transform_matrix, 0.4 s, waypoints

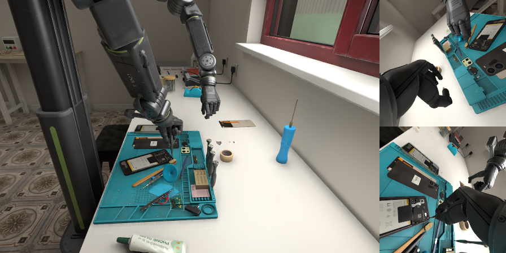R 302 -214 821, 10 -5 -99, 37 93 -1, 0, tips 12 30 105, 19 40 105, 5 47 106, -8 35 52, -18 33 47. L 434 -70 845, -6 0 -100, -13 99 1, 14, tips 14 -21 91, 14 -59 92, 5 -37 63, -8 -33 55, -18 -33 50. Base. Camera 324 -808 1180, 6 89 -45, 100 -6 2
right matrix: -0.923 0.373 0.099 0.302 0.369 0.928 -0.054 -0.214 -0.112 -0.014 -0.994 0.821; gripper: 0.000; thumb: 0.012 0.030 0.105; index: 0.019 0.040 0.105; middle: 0.005 0.047 0.106; ring: -0.008 0.035 0.052; little: -0.018 0.033 0.047
left matrix: -0.990 -0.127 -0.057 0.434 -0.127 0.992 -0.001 -0.070 0.056 0.006 -0.998 0.845; gripper: 0.014; thumb: 0.014 -0.021 0.091; index: 0.014 -0.059 0.092; middle: 0.005 -0.037 0.063; ring: -0.008 -0.033 0.055; little: -0.018 -0.033 0.050
base: 0.000 0.000 0.000

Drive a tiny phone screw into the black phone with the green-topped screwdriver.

right matrix: -0.674 0.736 0.063 0.304 0.731 0.677 -0.089 -0.212 -0.108 -0.013 -0.994 0.821; thumb: 0.012 0.034 0.104; index: 0.019 0.038 0.104; middle: 0.005 0.043 0.104
left matrix: -0.990 -0.127 -0.058 0.434 -0.127 0.992 -0.002 -0.070 0.058 0.006 -0.998 0.845; thumb: 0.014 -0.020 0.091; index: 0.014 -0.058 0.092; little: -0.018 -0.032 0.050
